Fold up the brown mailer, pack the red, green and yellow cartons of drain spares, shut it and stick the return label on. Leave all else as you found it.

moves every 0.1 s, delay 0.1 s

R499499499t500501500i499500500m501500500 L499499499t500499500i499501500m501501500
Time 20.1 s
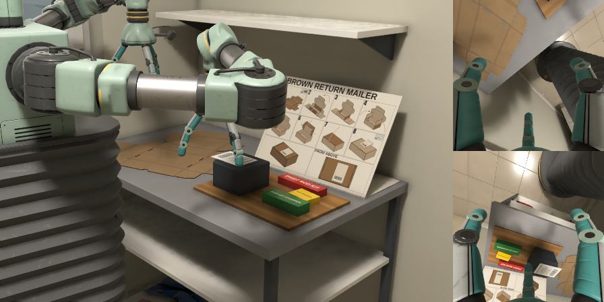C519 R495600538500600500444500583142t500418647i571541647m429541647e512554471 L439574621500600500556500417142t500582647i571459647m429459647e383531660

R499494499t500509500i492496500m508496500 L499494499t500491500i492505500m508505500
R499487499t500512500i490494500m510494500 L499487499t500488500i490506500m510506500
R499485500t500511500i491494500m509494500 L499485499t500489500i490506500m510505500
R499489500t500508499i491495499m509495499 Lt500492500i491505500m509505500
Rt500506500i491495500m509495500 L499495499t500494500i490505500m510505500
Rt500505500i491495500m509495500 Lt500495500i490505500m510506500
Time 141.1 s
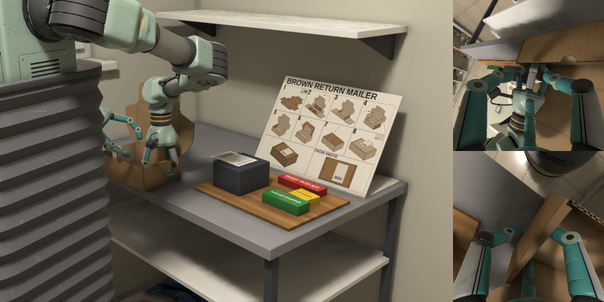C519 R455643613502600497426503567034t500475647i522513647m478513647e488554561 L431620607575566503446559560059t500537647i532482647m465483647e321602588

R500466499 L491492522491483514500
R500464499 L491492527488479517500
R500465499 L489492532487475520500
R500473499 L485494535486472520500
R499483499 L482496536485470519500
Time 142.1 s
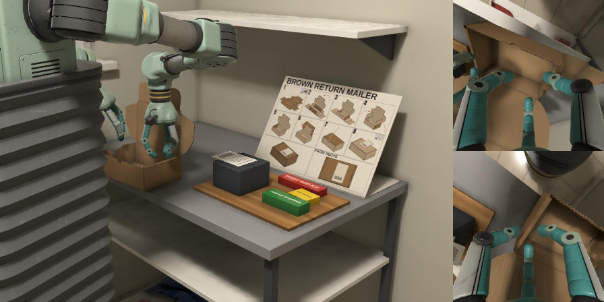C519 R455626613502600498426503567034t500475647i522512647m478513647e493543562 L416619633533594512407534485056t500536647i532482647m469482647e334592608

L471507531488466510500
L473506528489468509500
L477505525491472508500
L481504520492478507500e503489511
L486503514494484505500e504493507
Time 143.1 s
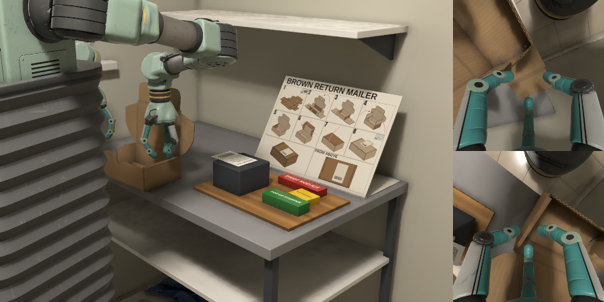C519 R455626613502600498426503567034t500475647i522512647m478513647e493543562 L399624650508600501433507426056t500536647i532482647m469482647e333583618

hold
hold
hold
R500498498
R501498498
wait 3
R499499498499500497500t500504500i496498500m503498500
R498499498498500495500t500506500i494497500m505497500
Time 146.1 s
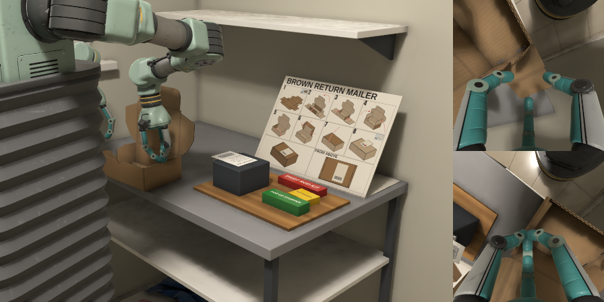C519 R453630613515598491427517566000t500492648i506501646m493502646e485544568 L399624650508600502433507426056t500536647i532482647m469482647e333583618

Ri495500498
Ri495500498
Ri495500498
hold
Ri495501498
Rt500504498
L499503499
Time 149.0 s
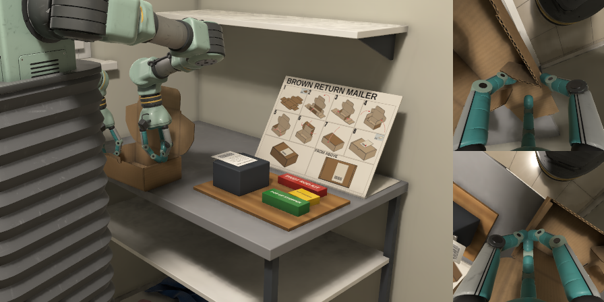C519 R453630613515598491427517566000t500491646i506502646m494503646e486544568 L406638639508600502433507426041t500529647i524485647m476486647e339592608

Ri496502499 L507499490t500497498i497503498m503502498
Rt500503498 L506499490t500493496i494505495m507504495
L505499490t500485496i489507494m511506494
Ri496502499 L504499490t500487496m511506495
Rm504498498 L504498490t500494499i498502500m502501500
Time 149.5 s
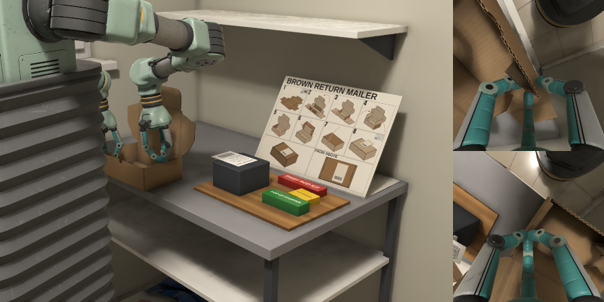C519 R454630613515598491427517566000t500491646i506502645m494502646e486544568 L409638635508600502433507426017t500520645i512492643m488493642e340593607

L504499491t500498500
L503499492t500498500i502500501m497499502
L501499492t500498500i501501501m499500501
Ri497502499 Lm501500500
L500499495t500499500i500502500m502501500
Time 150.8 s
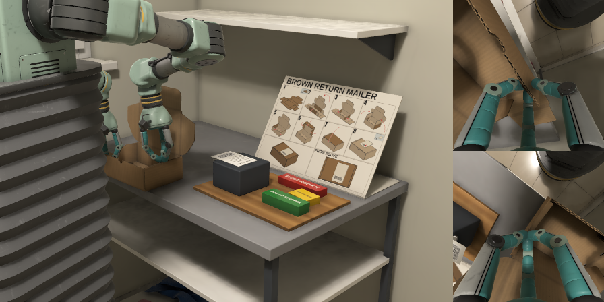C519 R454630613515598491427517566000t500491646i507502645m494502645e486544568 L410638631508600502433507426007t500514644i509493643m492495643e340594606

Lt500497499i499503499m500501500e514514479
Lt500498500i500502500m499501501e517514477
Lt500499500i501502500m498501501e515511481
Li501502501
Lt500499500i502501501m498500501
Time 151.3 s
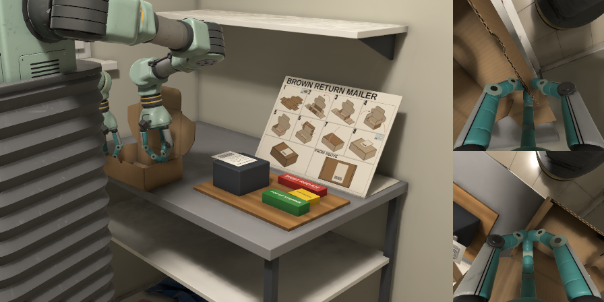C519 R454630613515598491427517566000t500491646i506503645m494502645e486544568 L410638631509600502433507426008t500514645i509493644m491495644e345598599

hold
Lt500500501i503501501m497499501
Lt500501500m497499501
Lt500501500i503500501
Ri498501500 Lt500501500i503500501
L499498502t500504500i506498501m496497501
Rm502499499 L497497505t500511501i512495502m489494502
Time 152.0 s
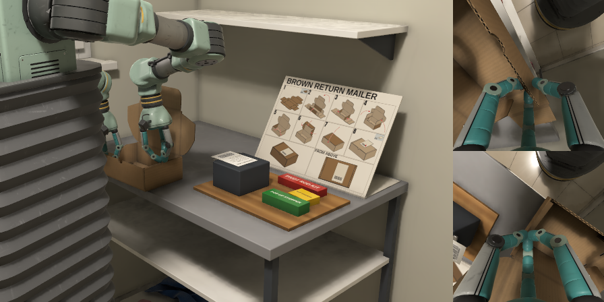C519 R454630613515598491427517566000t500491646i507503645m494502645e486544568 L410638631508600502433507426013t500515646i511492645m488493645e346599598

L496496508t500516501i516492501m485491501
L495496509t500514501i514493501m487492501
L491495512i511495500m492495500
L487494515i508497500
L484490518
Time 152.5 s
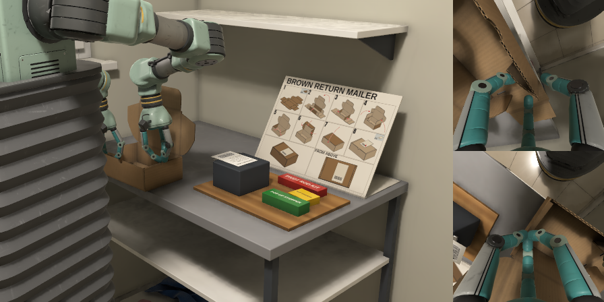C519 R454630613515598491427517566000t500491646i506503645m493502645e486544568 L408637635508600502433507426048t500532647i528483647m473484647e345598599

L482485519
L482475519i499501500
L482467518501501500500i497502500
R501498498 L484468514502504500500e482478527
R500492498 L486474510503509500500e483481522
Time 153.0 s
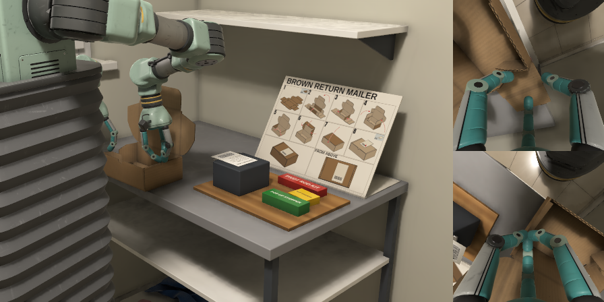C519 R454630613515598491427517566000t500491646i506503645m493502645e486544568 L401630643509600502433507426052t500533647i531482647m472484647e339594606

R499486499501500501500 L489484507504515500500
R496482501503500503500i498501499 L492491504506522500500i499500500
R490482504507500506500t500496501i504504501m499500501 L493497504509529500500
R484485507511500509500t500499501i502503501m501499501 L492499503511535500500e493509488
R479486512515500512500i502502501 L491500504513541500500e490510486
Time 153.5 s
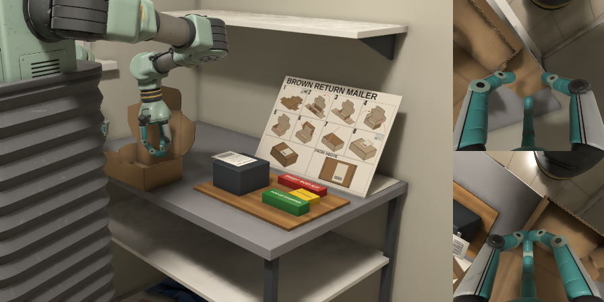C519 R452626613512599494426513566001t500491646i507505646m493503646e488541567 L396624647510599507418512445050t500533647i529483647m472484647e332589611

R475487515517499514500t500501500 L490500505514545499500e485509486
R476493516516499514500t500502499i499499500 L490500506515547499500e480506489
R478501515514499513500 L490500507516548499500e477503491
R483514515511500510500t500502500i502500500m501499499 L490500506515546500500e476501493
R487525514507500507500 L490500506515544500500e476498494
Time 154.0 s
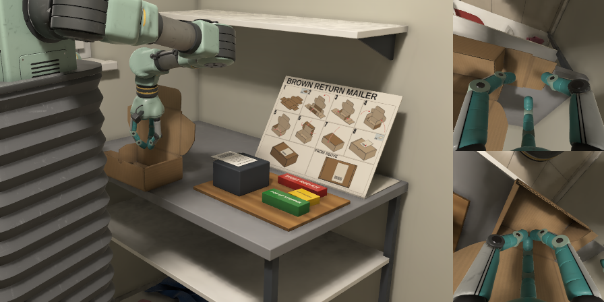C519 R442622620494599515426485566002t500490646i509506647m493503647e492545562 L393624650519597518402518508050t500533647i529483647m472484647e325593605

R490532513505500505500t500502500i502500500m502498499 L491500505513539500500e478497496
R493532512503499504500t500501498i497498498m504497497 L491501505511533499500e479497496
R495525508t500501498i495497498 L490505506510525497500e481500492
R498515505 L488511507510518495500
R499506502501500501500 L486518509510511492500
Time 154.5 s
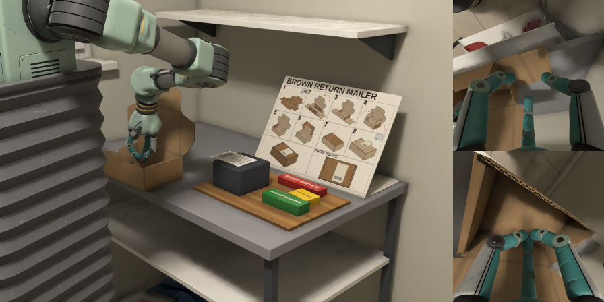C519 R438634626486597522427475564001t500490646i508505646m494502646e488556560 L389625653531593522421513560050t500533647i529483647m472484647e315592603

Rt500502499 L483524511510506489500
L483523511508502489500
L486519509507500491500
L492511505
hold
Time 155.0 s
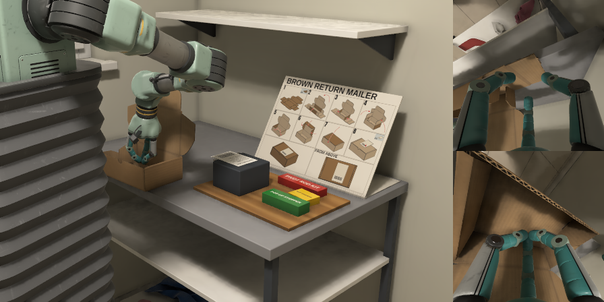C519 R437636627485596523428474564000t500490646i507504646m494502646e487558560 L383634657545584529429514569050t500533647i529483647m472484647e306595592

L499501499501500499500
L500499499
hold
hold
Le507504498
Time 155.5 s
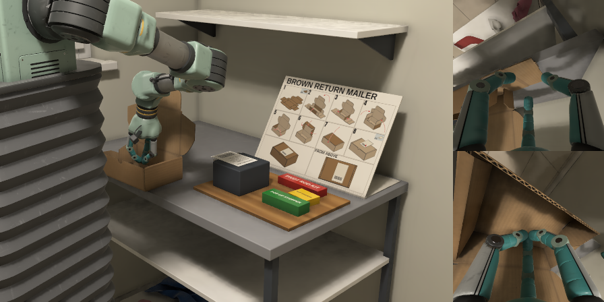C519 R438636627485596523428474564000t500490646i507504646m494502646e487558560 L382636658547583531429515569050t500533647i529483647m472484647e305595590

Le514509493
L501498498e520514488
Le519513489
R500499498
hold
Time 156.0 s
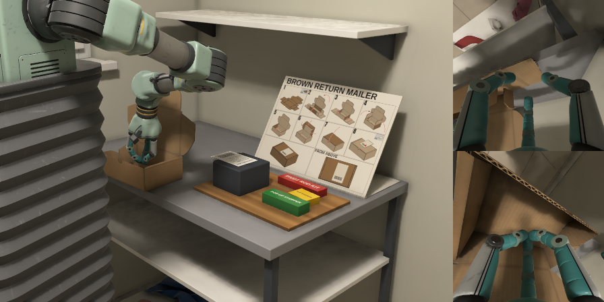C519 R438636627485596523428474564000t500490646i507504646m494502646e487558560 L382636658547583531429515569050t500533647i529483647m472484647e309599587

hold
R500500499 L500500499
R500507498500501500500 L501508499
R501515497500502500500 L502516499500501500500
R501520497 L502524499
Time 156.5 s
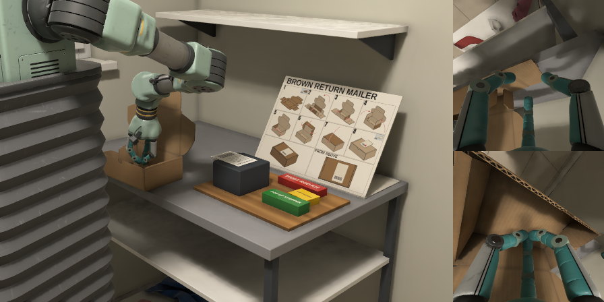C519 R437637627485596523428474564000t500490646i507504646m494502646e487558560 L382637658547583531429515569050t500533647i529483647m472484647e310600586

R501520497 L502528500500501500500e510506495
R500518498500501500500 L502529500500501500500e512506494
R500516498 L504526498500501500500
R500514498 L508518493
R500512498 L512508488
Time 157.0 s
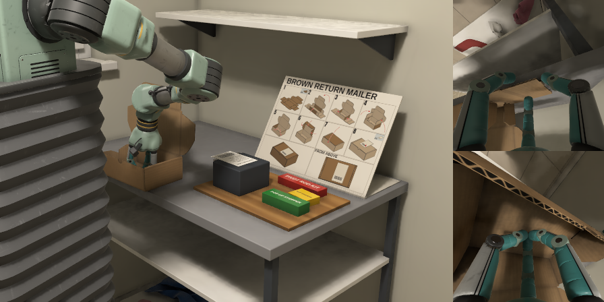C519 R438646626486596522429474566000t500490646i507504646m494502646e484563559 L383649658548583529431515571050t500533647i529483647m472484647e314602584

R500509498t500504498i493496496m508495495 L513492487
Rt500512493i483490488m518488486 L510478490500500501500
Rt500518488i474485478m527483476 L510466492498501503500t500499499e504497512
Rt500519489i475485480 L511459492495501505500t500498499e508494521
Ri476486480 L515456490492501507500t500497499e514491529
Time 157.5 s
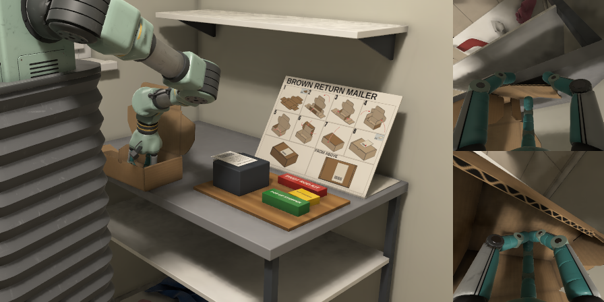C519 R438647627486596523429474565000t500494643i505504644m495502645e483565559 L387643654546584529431514571052t500536647i529483647m472484647e315603583

Rm527485478 L518456487490501508500t500496499e518488535
L521457484489502508500e521486538
Rt500518489 L522460482488503507500e522484538
L524463480487503506500
L525467478486503504500t500498500
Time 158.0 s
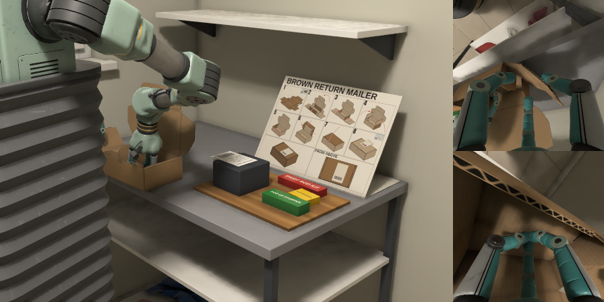C519 R438647627486596523429474565000t500495643i505504644m495503645e483565559 L395627648538591515431518570050t500533646i529483647m472484647e322598596

Rt500519489 L528471475486503503500
L529476474488502503500
L527482475489502502500e522487521
L523487479490502501500e520491515
Rm528484477 L515492487493501501500t500499500
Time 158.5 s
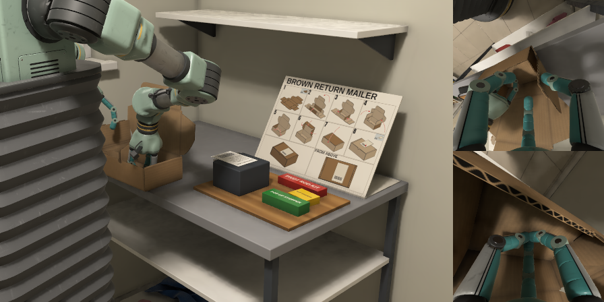C519 R438647626486596523429474565000t500495644i505504645m495503645e483565559 L406616637534594497432527568050t500532647i529483647m472484647e330591608

L506496495497501503500
L496498504501500507500
L488498512504500510500t500499500
L478497522505500512500
L471496531506500512500e492481517
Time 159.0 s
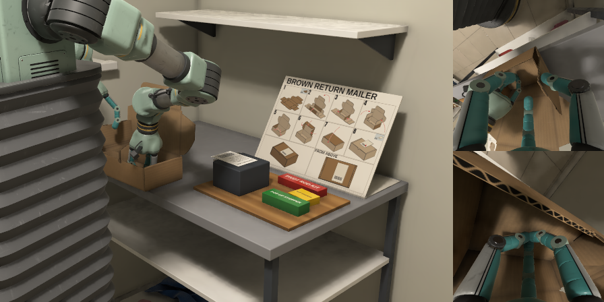C519 R438647626486596523429474565000t500495644i505505645m495503645e483565559 L407615637526596495430522568050t500532647i529483647m472484647e333587613

L469495539505500511500e494481517
L471494545505499510500e499482516
L476492551505499510500t500501500e506481517
L481491552504499509500e512482517
L487492545503500507500
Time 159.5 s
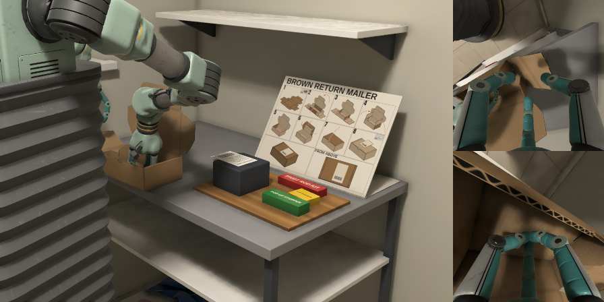C519 R438647626486596523429474565000t500495644i505505645m495503645e483565559 L394613655511599502427506568050t500532647i529483647m472484647e330579620

L491494533503500505500
L495496519
L497497509
hold
hold
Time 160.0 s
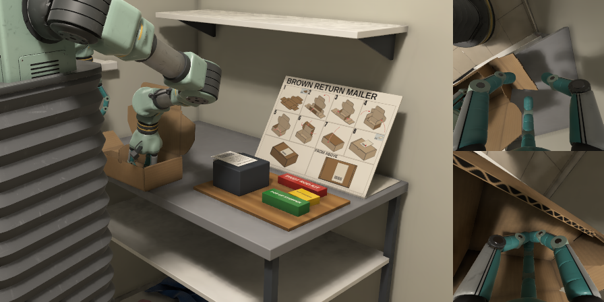C519 R438647626486596523429474565000t500495644i505505645m495503645e483565559 L391612667505600505427500569050t500533647i529483647m472484647e334575625

hold
L498507505t500504500i503498500m496498500
L495515511t500508500i507496500m493496500
L491525517m493496500
L490529520
L492534516499500499500
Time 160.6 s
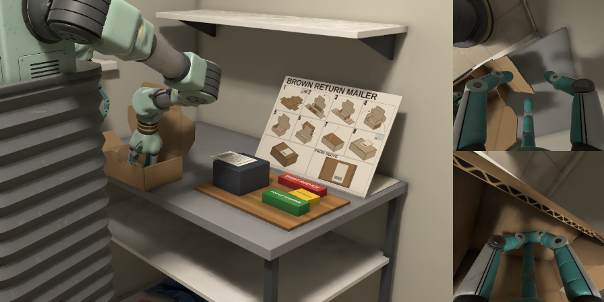C519 R438647626486596523429474565000t500495644i505505645m495503645e483565559 L390616670505600505427500569062t500540647i534480647m466481647e335577623

L496535510498500498500
L502528500497500497500
L508517493497500496500
L513504487496500495500
L517496483495500494500
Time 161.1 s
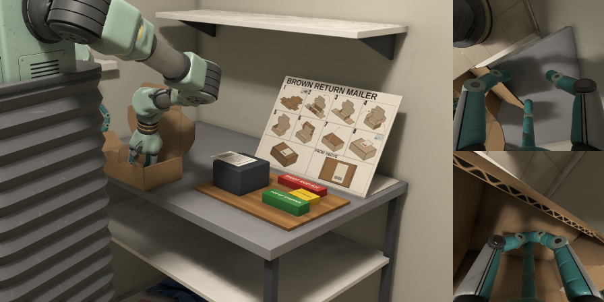C519 R438647626486596523429474565000t500495644i505505645m495503645e483565559 L389629674508600502427505569066t500541647i535480647m464479647e338580620

L521491480494501493500
L523489479492501491500i502494501e508503497
L524489478491501490500i502489502m499494501
L522489478490500490500i503491502m499494501
L520490479490500490500i502491501m499495500
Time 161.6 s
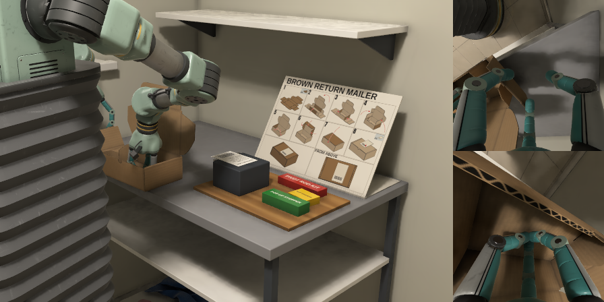C519 R438647627486596523429474565000t500495644i505505645m495503646e483565559 L395625667518598492429519568064t500541647i536483646m465482646e339581620

L519492480490500489500m500498500
L519495480489500488500i500497500m501500500
L519497481489500488500
L519500482489501489500i499500500
L518503483490501491500i499501500m500501500
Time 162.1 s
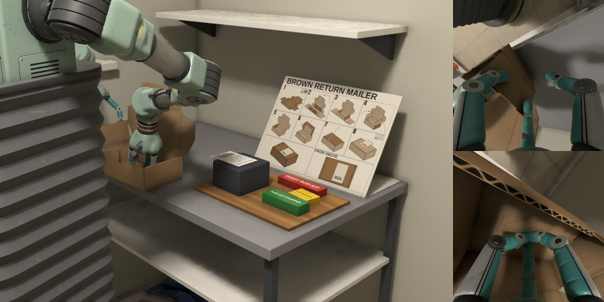C519 R438647627486596523429474565000t500496644i505505645m495504646e483565559 L404622659533592478434540564069t500541647i537476647m464478647e340582619

L516506484491501493500i499502500
L515508485491501495500
L514509486493501496500i499501500
L514509486i499501500
L513509487498500498500e512508490
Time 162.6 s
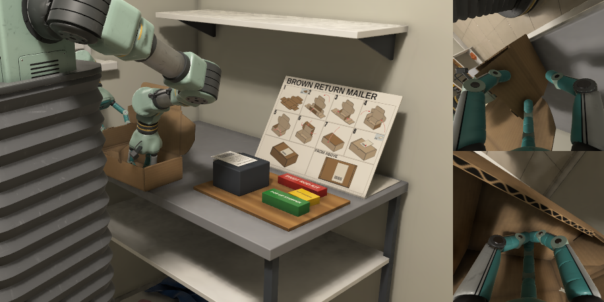C519 R438647627486596523429474565000t500496644i505505645m495504646e483565559 L412625652542584465440555558067t500541647i536478647m464479647e344584617

L513509486
L512508487
L512506488i500499500
L512504489i501498500
L510503489i501497500
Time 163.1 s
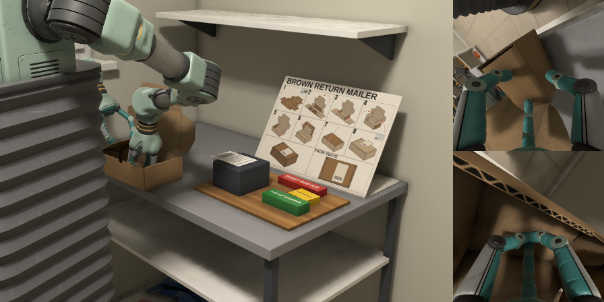C519 R438647627486596523429474565000t500496644i505505645m495504646e483565559 L417628647544582463441557557065t500541647i535482646m464479647e348587614

L507502492
Li502497501
hold
hold
L502501498503500502500i502499501
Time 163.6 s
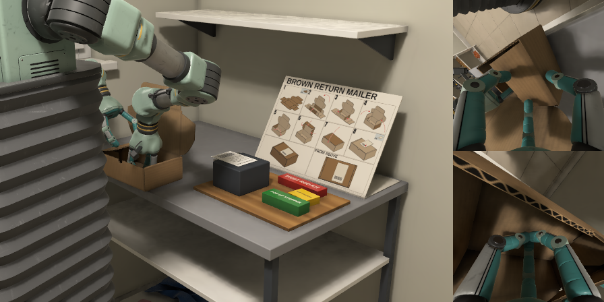C519 R438647627486596523429474565000t500496644i505505645m495504646e483565559 L419629645543582463441557557067t500541647i535479646m464479647e349588612

L503502496506500505500
L504503495508499509500
L504504495510499511500
L504505496511499512500
L504505496512500511500i502500500
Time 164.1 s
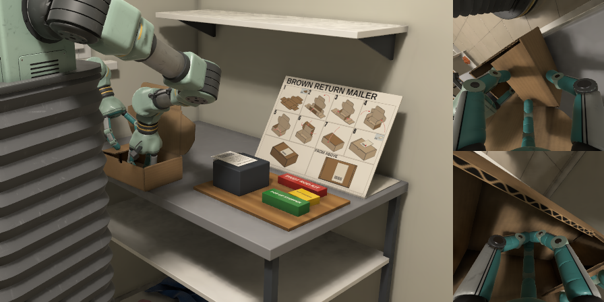C519 R438647627486596523429474565000t500496644i505505645m495504646e483565559 L420630644535589471435545562067t500542647i536478647m464479647e350588612

L504505496512500511500i502501500
L504506496511500512500i501501500
L503506497511499512500t500499499e515501495
L503507497511499512500
L503507497512500512500
